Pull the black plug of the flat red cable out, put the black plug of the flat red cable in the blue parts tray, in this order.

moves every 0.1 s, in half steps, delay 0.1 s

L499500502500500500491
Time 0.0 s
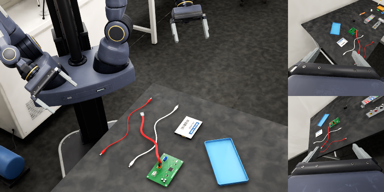C540 R415687479573561468437539433110e334596539 L532672539512564424402497483110e460592592

L494504490
R499498502 L488512470500498500482
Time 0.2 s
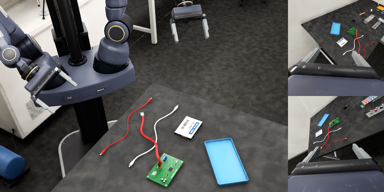C540 R415687479573561468437540433110e335596539 L532672539512564424402497482110e460592592

L478524443500494500500
L469534422498492499473
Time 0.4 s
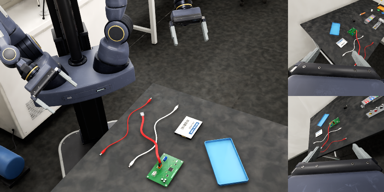C540 R415687479572561468437539433110e335596539 L531674534513564424402497481108e460592592

L463540409498492499500
L461544403499492497488
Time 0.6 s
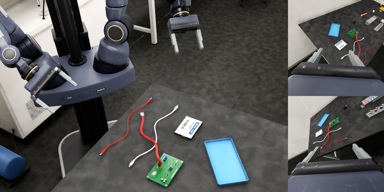C540 R415687479573561468437539433110e334596540 L527678525515563424402497479083e461593593

L465540410499492497500
L466536420498492499500
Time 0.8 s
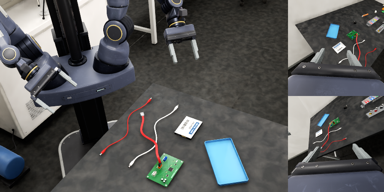C540 R415687479573561468437539433110e334596540 L523683515518563424403498476074e465593594

L471530430498494499492
L477524447500496500500
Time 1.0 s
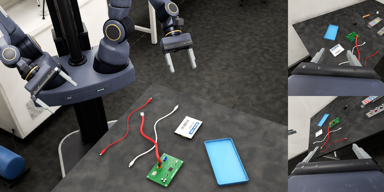C540 R415687479573561468437539433110e334596540 L520686506520563425404498473067e472594594

L483516462500496500500
L487512471
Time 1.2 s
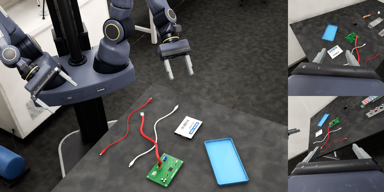C540 R415687479573561468437539433110e334596540 L518689501521563425404498472066e478595592

L487512474498498499500
L488512472
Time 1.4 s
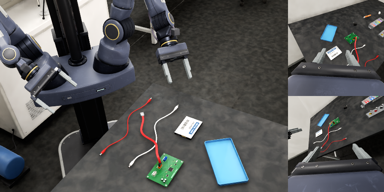C540 R415687479573561468437539433110e334596540 L517690498522563425404498471066e482595590

L488510472500496500500
L489510475
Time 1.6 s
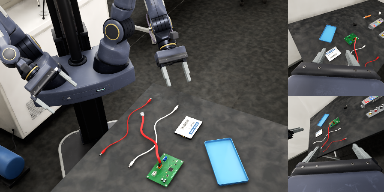C540 R415687479573561468437539433110e334596540 L516692495522562425405498470066e485596589

L492506486
hold
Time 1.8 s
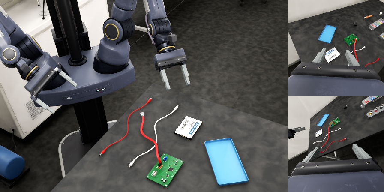C540 R415687479573561468437539433110e334596540 L515693492523563426405498469066e488597587

hold
Le494496494
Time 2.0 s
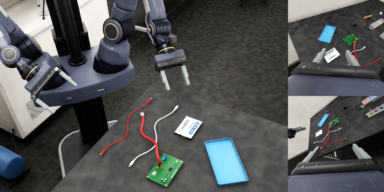C540 R415687479573561468437539433110e334596540 L515693492523563425405498469066e489597586

hold
L497498501
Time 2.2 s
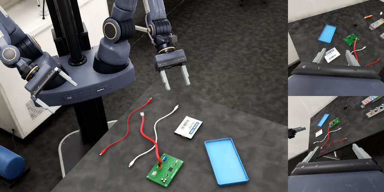C540 R415687479573561468437539433110e334596539 L515693492523563425405498469066e488597586

hold
Le493498496
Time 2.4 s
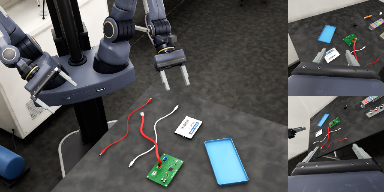C540 R415687479573561468437540433110e335596539 L514693492523562425405498469066e488597585

hold
hold
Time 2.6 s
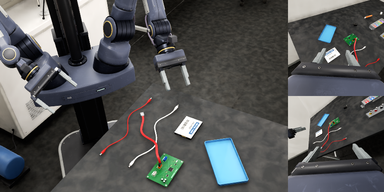C540 R415687479572561468437539433110e334596539 L515693492523562425405498469066e488597585

hold
Le492498493
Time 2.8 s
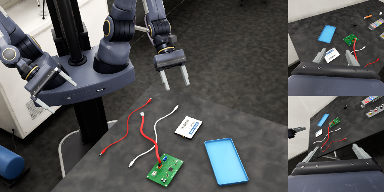C540 R415687479573561468437539433110e334596539 L514693492523562425405498469066e487597585

hold
hold
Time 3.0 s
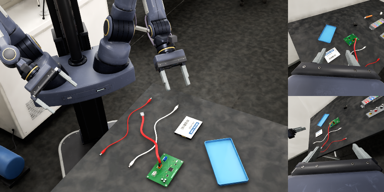C540 R415687479573561468437539433110e334596539 L515693492523562425405498469066e487597585

Le492496493
L501500503
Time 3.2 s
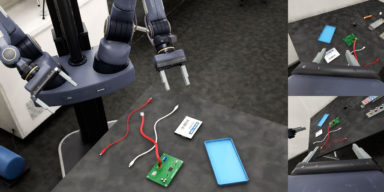C540 R415687479573561468437539433110e334596540 L515693492523562425405498469066e486596584

hold
Le491498492
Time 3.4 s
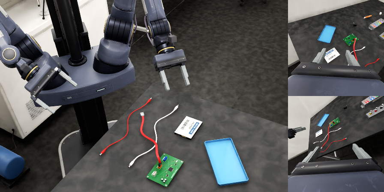C540 R415687479573561468437540433110e334596539 L514693492523562425405498469066e485596583

hold
Le485496489
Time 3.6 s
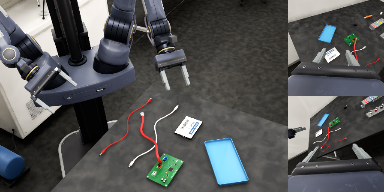C540 R415687479572561468437539433110e334596539 L515693492523563425405498469066e485596583

hold
Le481494484
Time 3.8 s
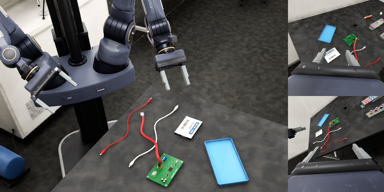C540 R415687479573561468437539433110e334596540 L515693492523562425405498469066e483595582

Le477494480
Le475492479
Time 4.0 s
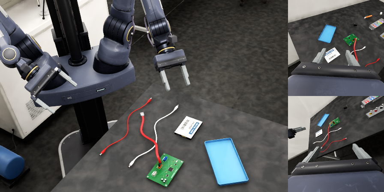C540 R415687479573561468437539433110e334596540 L515693492523563425405498469066e482595581

Le475494476
Le469494470
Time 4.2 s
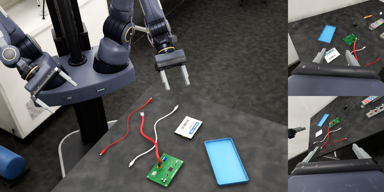C540 R415687479573561468437539433110e334596540 L515693492523562425405498469066e479594578

Le464494467
L491506483500498500491
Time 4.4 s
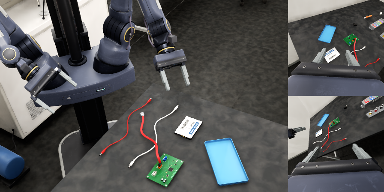C540 R415687479573561468437539433110e334596540 L515693492523562425405498469066e476593576

L478522446499494497500
L467538414499492497482
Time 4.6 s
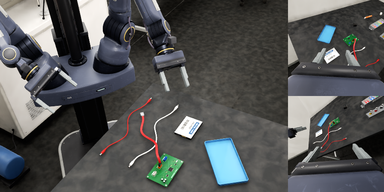C540 R415687480572561468437539433110e334596540 L514694490524562426405498468066e472593570

L462546402500492500500
L461544403498492499488
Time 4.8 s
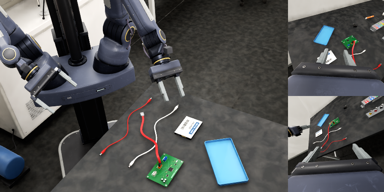C540 R415687479572561468437539433110e334596540 L510699479527562426406499465048e462596553

L461542408498492499500
L460542405498492499491e410572408
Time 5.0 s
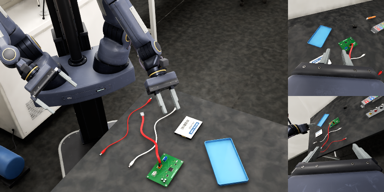C540 R415687479572561468437539433110e334596540 L506704469529562427407500463038e454601540

L460542405498492499500e401586417
L460540405498492499500e400592430
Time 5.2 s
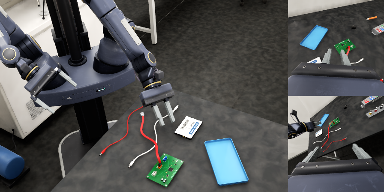C540 R415687479572561468437539433110e334596540 L502709459531562428408499460029e445609530

L463538409498492499500e414592445
L467534421498492499500e434582459
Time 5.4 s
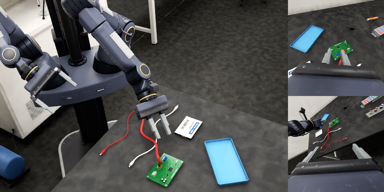C540 R415687479572561468437539433110e334596540 L498713449534562429410499457029e435618522

L476524442e457560475
L486512464498498499500e474538485
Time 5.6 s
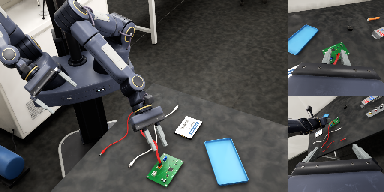C540 R414687479573561468437540433110e334597540 L495717441536561429411500455029e427627517

L495504485
hold
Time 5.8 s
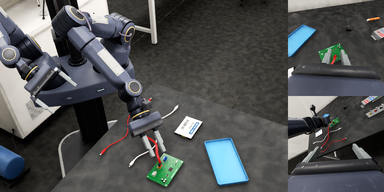C540 R415687479573561468437539433110e334597540 L493718437536561429411500454029e425632515

L501498503500500500500
hold
hold
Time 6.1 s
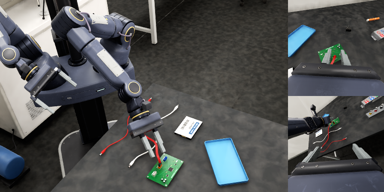C540 R414687479573561468437540433110e334596540 L493718437536561429411500454029e424632515

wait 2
L501496503
hold
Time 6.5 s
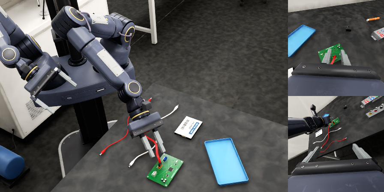C540 R414687479573561468437540433110e334596540 L493718437536561429411500454029e424632515

hold
hold
L504510500
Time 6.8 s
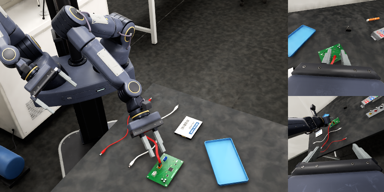C540 R415687479573561468437540433110e334596540 L493718437536561429411500454029e424632515

L505522499
L506532497
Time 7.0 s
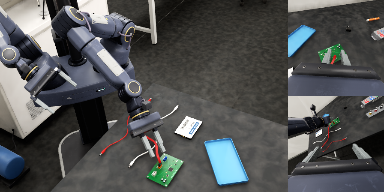C540 R414687479573561468437540433110e334596540 L494719437536561429411500454029e424633515

L506534497e488544481
L505532499e482548483
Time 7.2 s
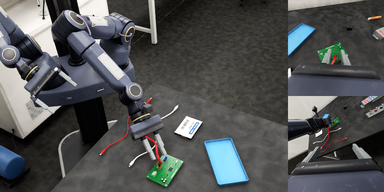C540 R415687479573561468437540433110e334596540 L494722437536561430411500454029e424636513

L502526501e484540488
L502520501e489530491
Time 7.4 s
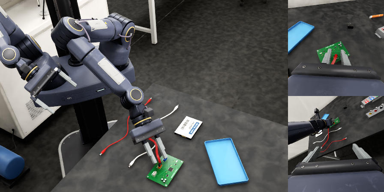C540 R415687479573561468437540433110e334597540 L495726436536561430411500454029e422641511

L502518501
hold
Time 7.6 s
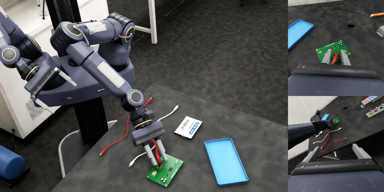C540 R414687479573561468437540433110e334596540 L495728436536561430411500454029e421645510

hold
L501498503
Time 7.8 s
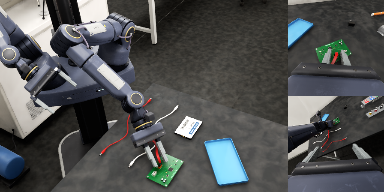C540 R414687479573561468437540433110e334596540 L495729436536561430411500454029e420646510

L501498503500500500470
hold
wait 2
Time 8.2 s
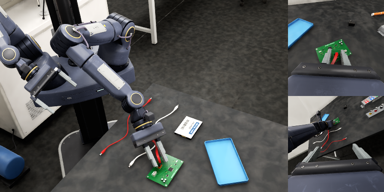C540 R414687479573561468437540433110e334596540 L495729436536561430411500454029e420646510

hold
hold
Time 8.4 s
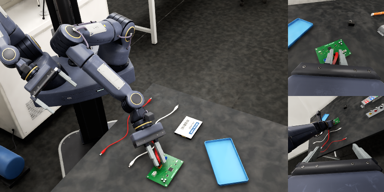C540 R414687479573561468437540433110e334596540 L495729436536561429411500454014e420646510

hold
hold
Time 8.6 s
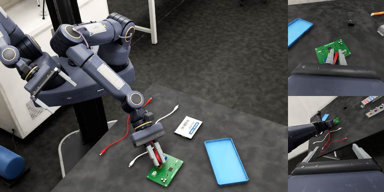C540 R414687479573561468437540433110e334596540 L495729436536561429411500454014e420646510

L502494504
L502486504
L502478504
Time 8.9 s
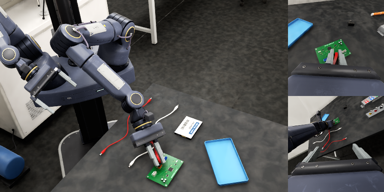C540 R414687479573561468437540433110e334596540 L495729436536561429411500454014e420646510

L502470504
L502464504
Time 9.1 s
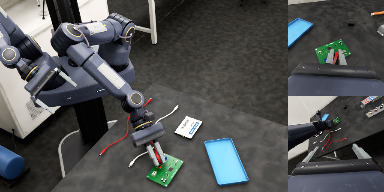C540 R415687479573561468437540433110e334597540 L495729436536562430411500454014e421644510

L501474503
L502484501
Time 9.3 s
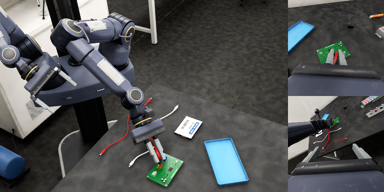C540 R414687479573561468437540433110e334596540 L495725436536561430411500454014e422641511

hold
hold
